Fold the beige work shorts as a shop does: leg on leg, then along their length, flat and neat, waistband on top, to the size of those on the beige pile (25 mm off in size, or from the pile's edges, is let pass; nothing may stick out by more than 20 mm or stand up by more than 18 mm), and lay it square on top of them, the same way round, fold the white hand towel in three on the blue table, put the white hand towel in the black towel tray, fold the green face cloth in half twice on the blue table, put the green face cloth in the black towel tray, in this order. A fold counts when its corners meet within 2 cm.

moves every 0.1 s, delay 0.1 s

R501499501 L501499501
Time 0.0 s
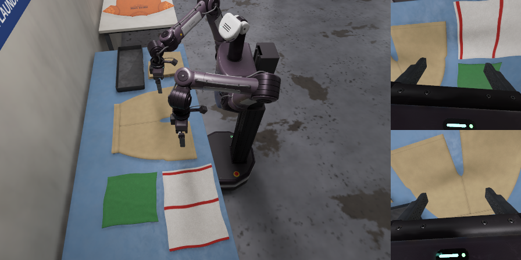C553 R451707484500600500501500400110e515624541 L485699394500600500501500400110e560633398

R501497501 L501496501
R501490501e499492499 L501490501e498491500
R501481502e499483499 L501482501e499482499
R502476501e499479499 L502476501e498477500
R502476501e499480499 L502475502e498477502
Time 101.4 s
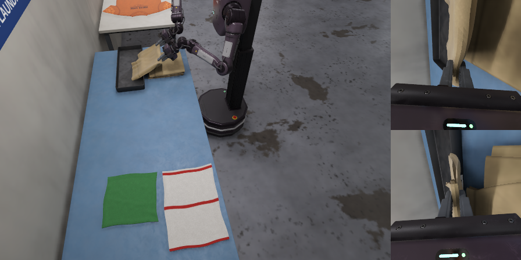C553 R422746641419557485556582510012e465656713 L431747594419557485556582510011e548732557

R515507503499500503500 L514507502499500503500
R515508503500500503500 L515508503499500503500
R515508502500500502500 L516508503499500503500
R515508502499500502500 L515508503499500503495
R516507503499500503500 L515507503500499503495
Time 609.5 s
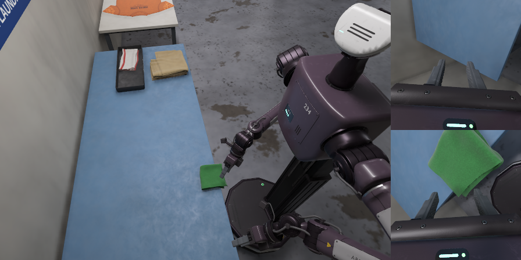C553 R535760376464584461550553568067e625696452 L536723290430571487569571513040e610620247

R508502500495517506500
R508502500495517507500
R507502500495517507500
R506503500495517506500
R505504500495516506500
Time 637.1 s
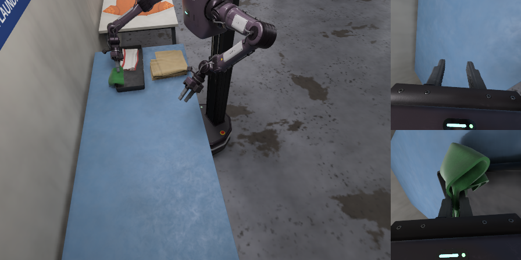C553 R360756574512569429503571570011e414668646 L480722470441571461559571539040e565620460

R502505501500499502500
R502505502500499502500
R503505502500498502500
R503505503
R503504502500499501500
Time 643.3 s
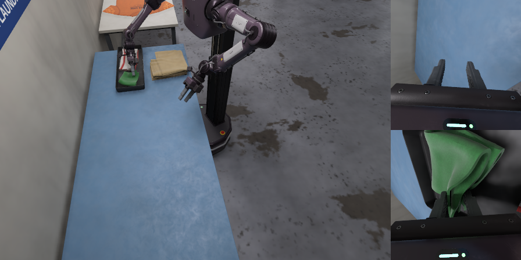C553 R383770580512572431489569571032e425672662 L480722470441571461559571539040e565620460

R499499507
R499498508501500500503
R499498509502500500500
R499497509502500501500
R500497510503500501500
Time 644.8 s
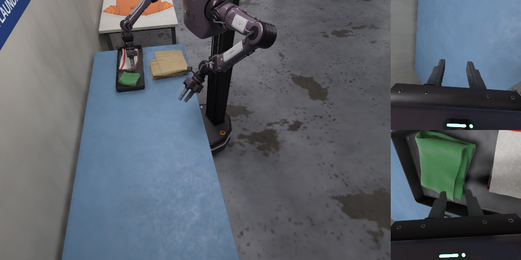C553 R382762593508587451486550585035e425662669 L480722470441571461559571539040e565620460

R502490503510500502500
R505493502511500502500
R507494500511500502500
R508494500510500502500
R508494500510500501500
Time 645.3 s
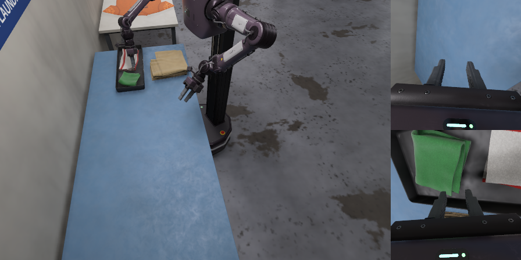C553 R383757594505595468485532593035e423660669 L480722470441571461559571539040e565620460

R508496499509500501500
R508496498508499501500
R508497500507500501500
R506497500505500501500
R504499500
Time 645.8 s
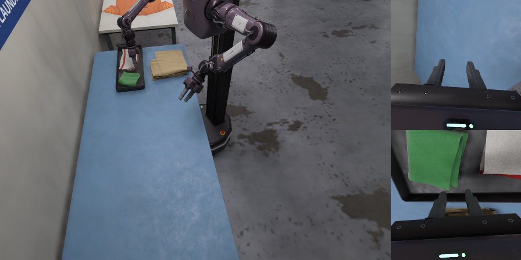C553 R387755593502599484484516597035e421661665 L480723470441571461559571539040e565620460

R502499500501500500500
hold
hold
hold
R501500499 B500499499
R501500496500499500500 B500499497
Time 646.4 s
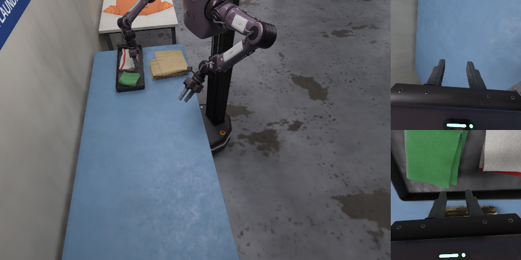C553 R388755593502599486484514598035e420661664 L480722470441571461559571539040e565620460

R501499494 B500498495
R501499492500498500500 B499498492
R501500489 B499497490
R502500487500498500500 B499497488
R502499485500497501500 B500496487
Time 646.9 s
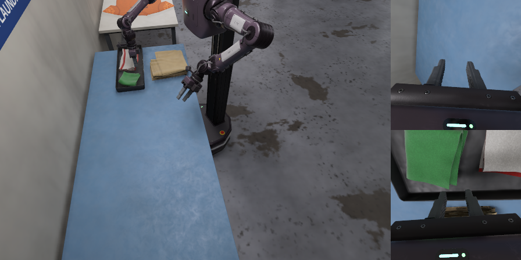C553 R388755593502599487484514598035e420663664 L477723472440571463560571537040e561620460

R501499483500497501500 B499495485
R501499480500497500500 B499495483
R502500479499496500500 B499495481
R502499477499496500500 B499494480
R502499476500496500500 B499494479
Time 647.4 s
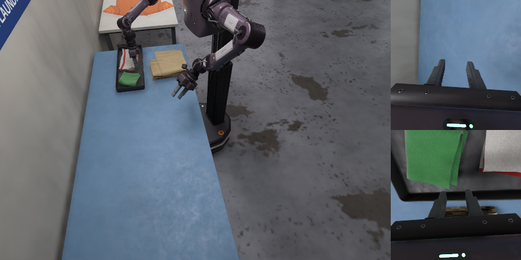C553 R388755593502599486484514598035e421666665 L469722478438571467562571534040e553620460

R502500476500496500500 B499494478
R503500474500495500500 B498494477
R503499473500495500500 B498493477
R502498474500496500500 B499493477
R502499474500496500500 B499493477
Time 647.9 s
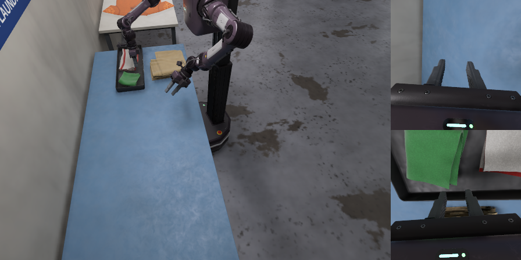C553 R388755593502599486484514598035e423669665 L460723485435571471565571529040e541620461

R502500473500495500500 B498494477
R502499474500495501500 B498494477
R503499475500496501500 B499494478
R503499476500496500500 B499494479
R502499477500496500500 B499494480
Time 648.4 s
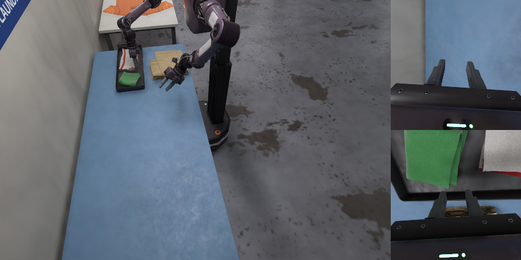C553 R388755593502599487484513598035e425671664 L449723495433571478567571522040e529620463

R502499479500496500500 B499494481
R502499480499497500500 B499495482
R502500482499497500500 B499495483
R502500484500497500500 B499496485
R502499486500497501500 B499496488
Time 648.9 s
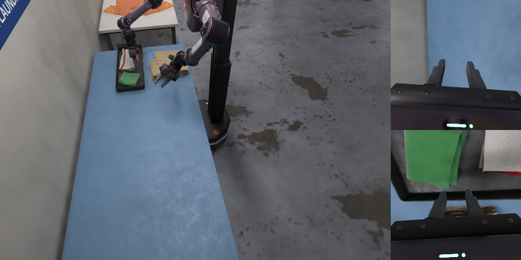C553 R388755593502599486484514598035e427671663 L442723503431571483568571517040e519620466

R501499489500498501500 B499497489
R501499491500499500500 B499498491
R501499494500499500500 B500498493
R502499495 B500498496
hold
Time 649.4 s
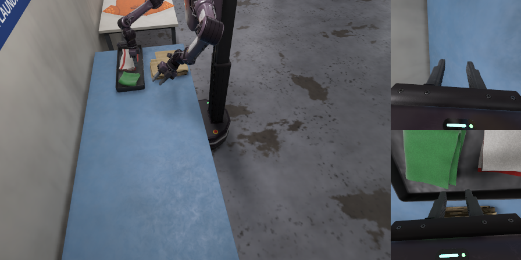C553 R388755594502599487485513598035e428671662 L439723508431571486569571515040e514620468

hold
hold
hold
hold
L500500502500501500500
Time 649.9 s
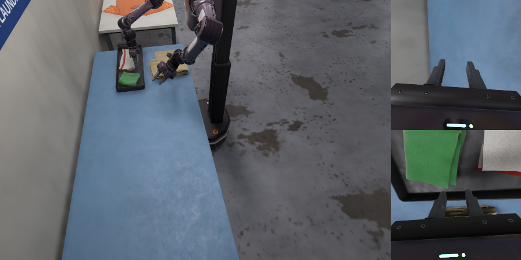C553 R388755593501599487485513598035e428671663 L438723508431571486569571515040e514620468

L497501502499503501500
L495502502499505502500
L493503503499506502500e507510499
L491504505499508502500e510514500
R501499501 L489505507498510503500
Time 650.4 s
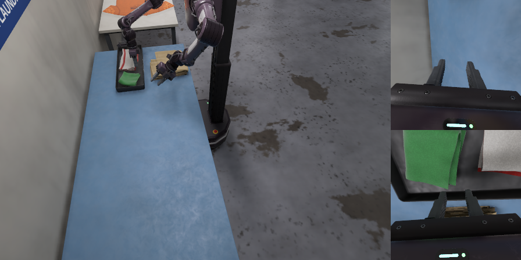C553 R388755594502599487485513598035e428671663 L436724509429569490569572509040e515622468

L487506509498512504500
L484507511498514505500
L482507515497517506500
L481506519497519507500
L480506523497520508500
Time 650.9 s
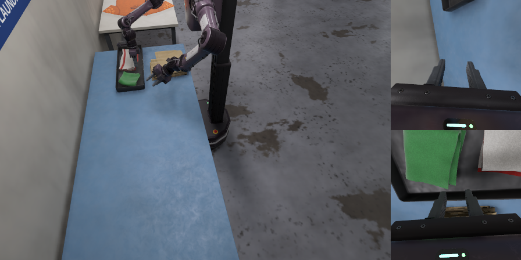C553 R388755594502599487485513598035e428671663 L427728514422563506562578489040e518632467

L478505527496522509500e496528502
L478504533496524511500e489529503
L474502541495528514500e483532504
L477500544495528515500e480530505
L480498545494528516500e476526506
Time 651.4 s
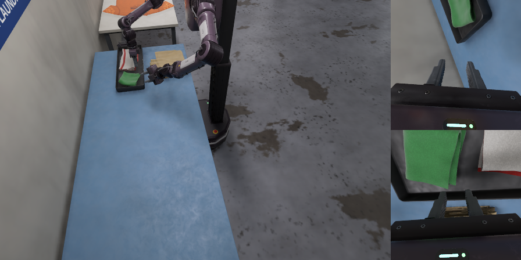C553 R388755594501599487485513598035e428671663 L414731530421549536535585461040e515648469

L482497546493529517500e470523507
L484497547492530517500e465520509
L486499546490530517500e462516510
L487501543488530516500e460511511
L489503538485530516500e457506513
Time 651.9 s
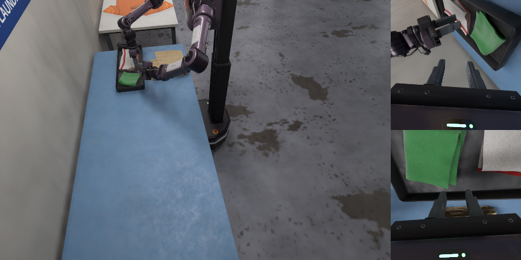C553 R388755594501599487485513598035e428671663 L404730555439533572479581445040e498659473

L491504533484529516500e455500514
L491504526483529515500
L491503519482528514500
L491501513482527514500
L490498507482527514500
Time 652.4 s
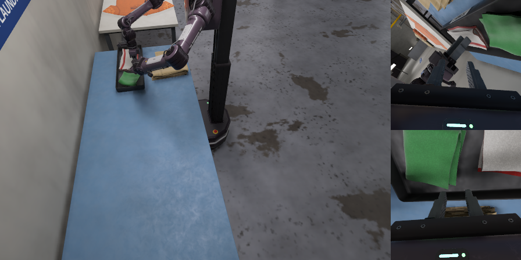C553 R388755594502599487485513598035e428671663 L398733571473544585429550451040e475658481

L488494500483525513500
L488491495484523511500
L488488492484522510500
L487484489485520510500
L487482487487517509500e478476519
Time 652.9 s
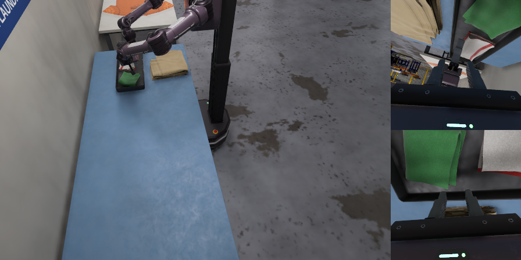C553 R388755594502599487485513598035e428671663 L391729570498567575404518481040e456645490

L488482487488515507500e481479520
L489481488489513506500e483479519
L490481488490511505500e486479518
L492482489492510504500e488482517
L493483491493508503500e490485516
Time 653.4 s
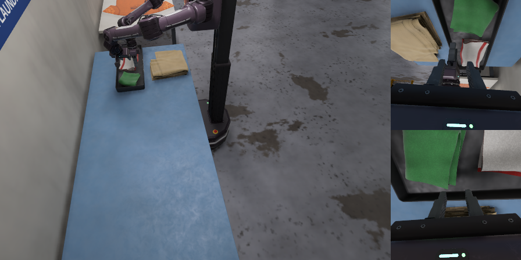C553 R388755594502599487485514598035e428671663 L384721563506581559400504505040e448632499

L495487493495505503500
L498491495496503502500
L500494498498502501500
hold
L501500500
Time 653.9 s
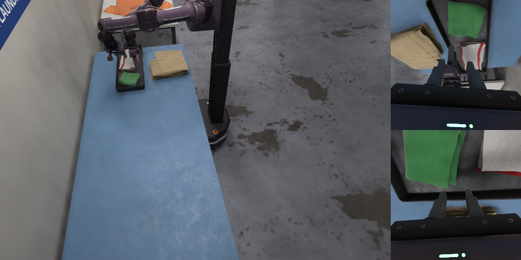C553 R388755594502599487485514598035e428672663 L381713559508586550401500516040e446625502

hold
hold
Re499497496 Le497502505
L502501501
Re499501497 L502503500e497506505
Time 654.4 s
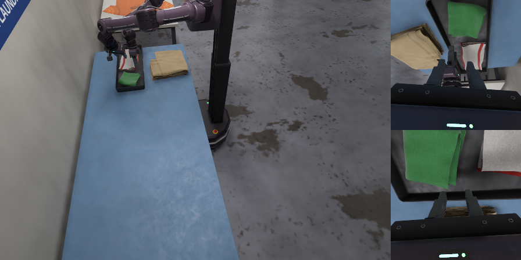C553 R388755594502599487485514598035e428671663 L380713559508586550401500516040e445625503

R502499501e498505498 L502506500e497509505
R501498501e497506499 L501508501e497511505
Re497507499 L501511501e497513505
Re497509499 L501513501e497516504
Re496511499 L502515501e497518504
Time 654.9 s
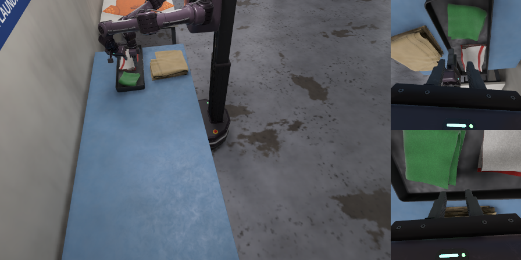C553 R388755594502599486485514598035e428674664 L380718559508586550401500516040e445630503

Re495512499 L502517500e497519504
Re495512499 L502518500e497520504
Re495511499 L502519500e497522504
Re493505500 L502520501e497522505
Re491499501 L501520501e497521505
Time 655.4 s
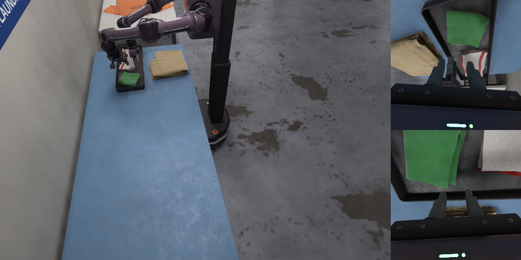C553 R388755594501599486485514598035e426681665 L381727559508586550401500516040e445640503

Re491497501 L501520501e497521505
Re492498500 L502520500e497521505
Re493498500 L502518500e497520505
Re494499500 L502517501e497518505
Re494501499 L502515501e497517504
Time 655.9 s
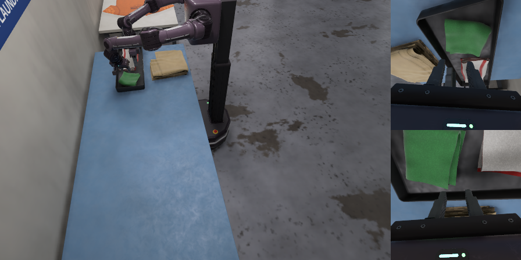C553 R388754594501599486485514598035e422680667 L381740559508586550401500516040e445651503

R501500500e495503499 L502513500e498517504
Re496504498 L501510500e498516504
Re497502498 L501507500e498512504
L501505500e498507505
Le498504506
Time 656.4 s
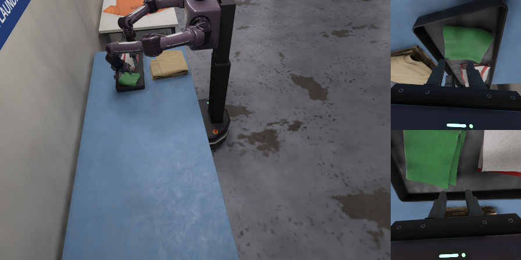C553 R388755594501599486485514598035e420681668 L381746559508586550401500516040e445659503

L502500501
hold
hold
L501500501
L500502503
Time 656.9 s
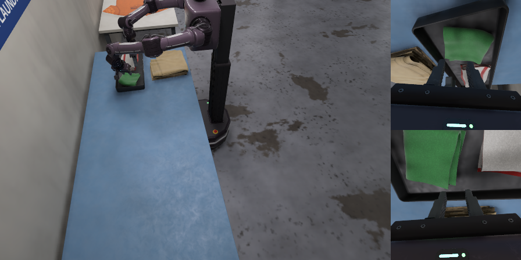C553 R388754594502599486485514598035e420681668 L381747559508586550401500516040e445659503

L500504505500500500503
L499506506
L499507507499500500504
L499509508
L498510509500500500506
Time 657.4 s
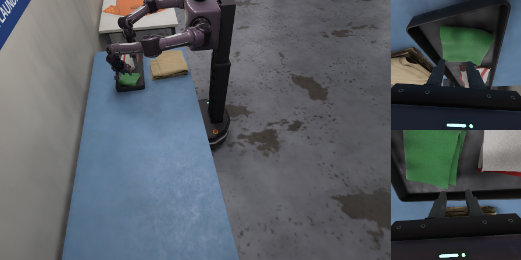C553 R388755594502599486485514598035e420681668 L379751562508587549401500516041e444661505

L498510509
L498511508
L499512508
L499513508500500500504
L499514508
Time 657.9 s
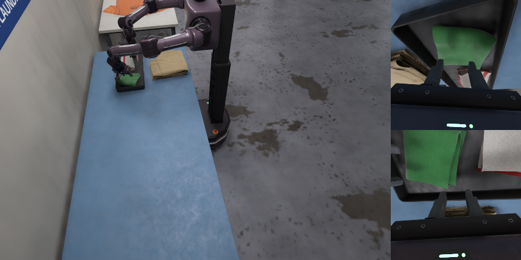C553 R388755594502599486485514598035e420681668 L378757567509587549401500516050e441665510

L499513508
L499513508
L499513507
L500513506
L501512504
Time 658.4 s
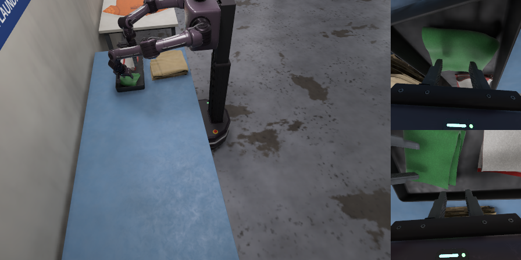C553 R388755594502599486485514598035e420681668 L376765571509587549401501517050e439670515

L501510502
L501510500
L501508500
L502506500
L502504500
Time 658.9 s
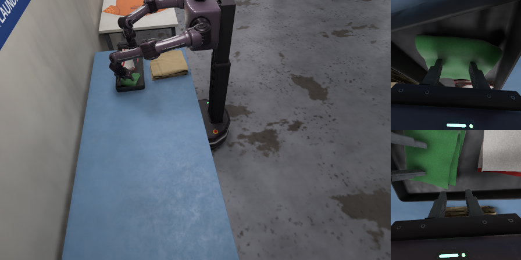C553 R388755594502599486485514598035e420681668 L376771571509587549401501516050e438674518

L502501500500500501497
L502500500500500500509
hold
hold
hold
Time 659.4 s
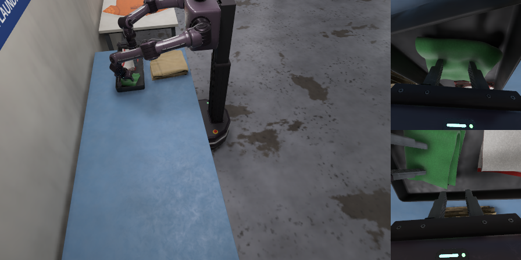C553 R388755594502599486485514598035e420681668 L376771571509586549401501516048e438675519

hold
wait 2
L502500500499498501500
L502500500499497501500
L501500499500496500500
L501500498500494500500
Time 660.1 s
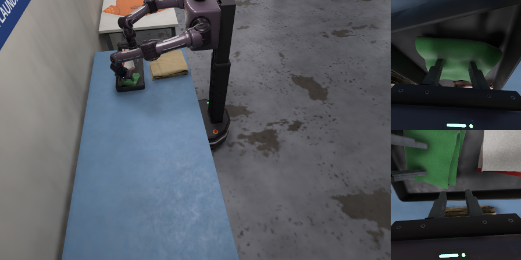C553 R388755594502599486485514598035e420681668 L376771572507587549401500514049e439675517

L501500498500493500500
L501500498500493500500
L501500498500493500500
L501500498500493500500
L501500498500493500500
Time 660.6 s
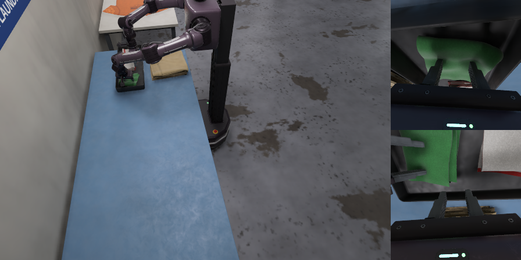C553 R388755594502599486485514598035e420681668 L376771571501587550400500501049e441676513

L501500498500493501500
L501500498500495501500
L501500499500496500500
hold
hold
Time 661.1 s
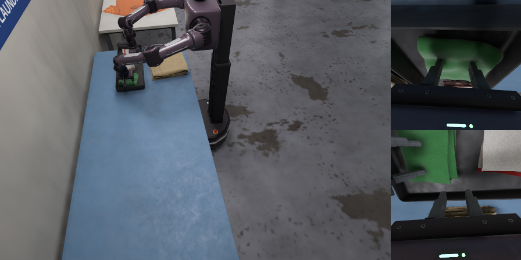C553 R388755594502599486485514598035e420681668 L376771570495587550400499491049e443677508

hold
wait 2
R500502496496500500497e500498502
R498506491492501499495e501498506
R496508489488501498500e501498508
R495510488486501497500e504504511
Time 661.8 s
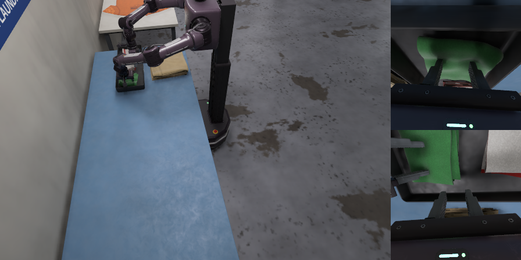C553 R388756592502598481485519597035e420681670 L376771570495587550400499491049e443677508

R496512491485502498500e506510514
R497514494485502498496
R498514497486502498500
R498513498488502499500
R499512498490502500500
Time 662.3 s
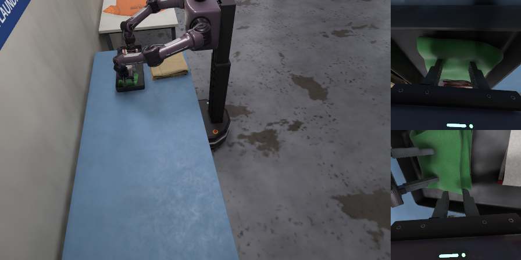C553 R385763587506589456490545589026e424686677 L376771570495587550400499491049e443677508

R500510499493502499500
R501505500496501499500
hold
hold
hold
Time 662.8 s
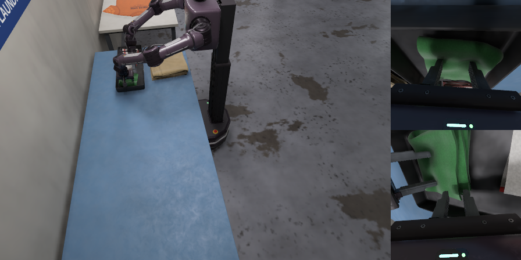C553 R384768587506584446492555583026e426690681 L376771570495587550400499491049e443677508

hold
R500500498
R499502497500500501500
R499503498
R500504500
R501505500
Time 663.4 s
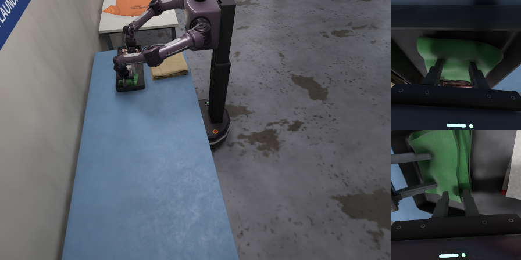C553 R384769586505584446492555583026e426691680 L375771570495587550400499491049e443677508

R501505500
R501505500
R501504500
hold
hold
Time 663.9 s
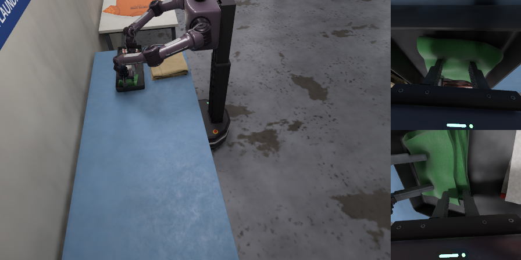C553 R384771586505584446492555583026e426692679 L376771570495587550400499491049e443677508

hold
L502500500
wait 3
R502501500
R503501499500501500500
hold
R504500499500501500500
R504500498501502500500
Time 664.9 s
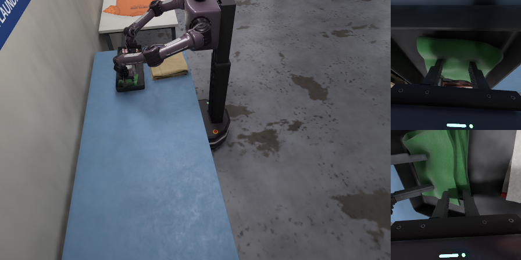C553 R384771586504584446492555583026e426692679 L376771570495587550400499491049e443677508

R504501498501502499500
R505501498500502499500
R505500498500502500500
R505500498500502500500
R504501499500502500500
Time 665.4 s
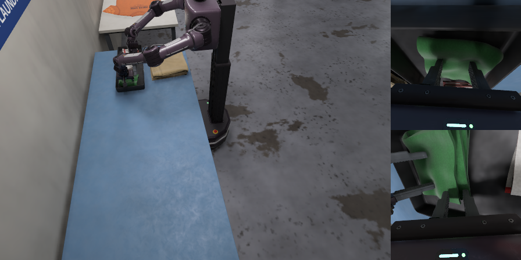C553 R385771585502584446496554584026e427693680 L376771570495587550400499491049e443677508

R504501499500502500500
R504500498500502499500
R504500499
R503500499500501500500
hold
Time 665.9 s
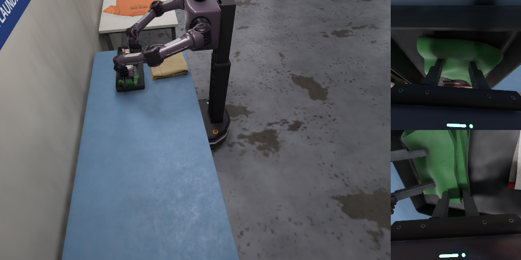C553 R387771584501584446499554584026e428694681 L376771570495587550400499491049e443677508

hold
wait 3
R502501500502500500500 L501500500501500500500
R502501499504500500500
R502501499505500499500 L502500500502500500500
R501502499506500499497 L501499500504500500500
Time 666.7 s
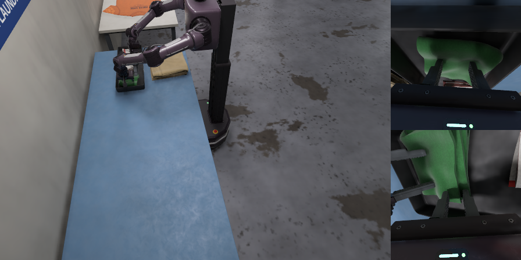C553 R387771584500586449499551586026e427693680 L376771570495586551400500491049e443678508

R501502499508500500500 L501499500504500500500
R502501499508500500500 L501500500504500500500
R502502499508500500500 L501500500504500501500
R501502500509500500500 L501499500504500501500
R501501500509500500500 L502499500504500500500
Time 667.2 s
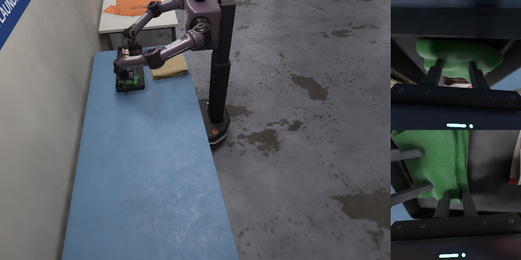C553 R387772583501592462499538592023e424691673 L376771570495582557400500491049e445679506

R501501500508500500500 L501500500504500500500
R501501500508500500503 L501500500504500501500
R501501500507500500500 L501499500503500501500
R501501500506500501500 L501500500502500500500
R501501500504500501500 L501500500502500500500
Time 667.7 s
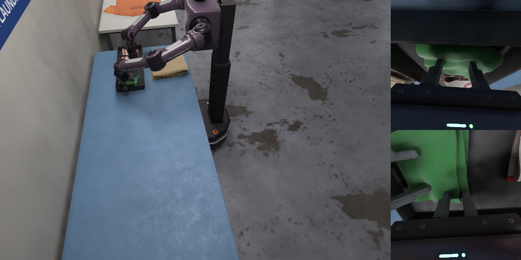C553 R387773583501597475499525597023e421688664 L376771569494578562400500491049e446681504

R501501500502500500500
hold
hold
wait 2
L502498501
L502496500
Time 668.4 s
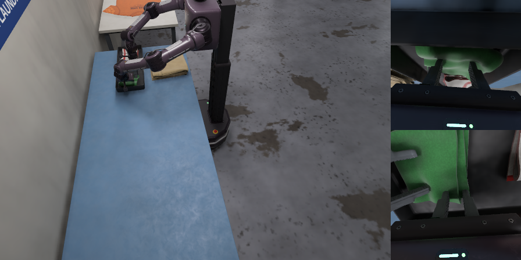C553 R387773583500598479499521598025e420688661 L376771569494577564400500491049e446682504

L501494499
L501492499
L501490499
L501490499
L501490499
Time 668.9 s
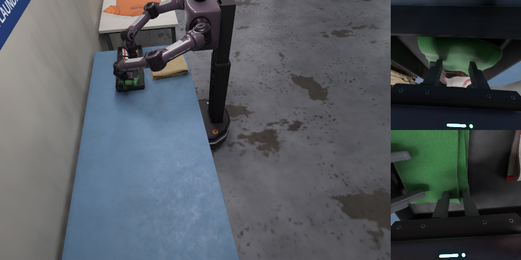C553 R387773583500598479499521598025e420688661 L376767569494577564400500491049e447680502

L501491499
L501493499
L502495500
L501496500
hold
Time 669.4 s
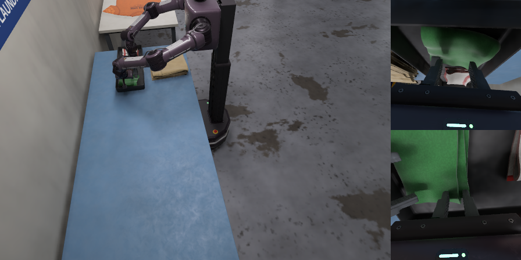C553 R387773583500598479499521598025e420688661 L376764568494577564400500491049e448678501

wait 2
R501500501
hold
R501498500
R501497501
R501495501 L502499500499500500500e498496503
R501494501500500500500 L502498499
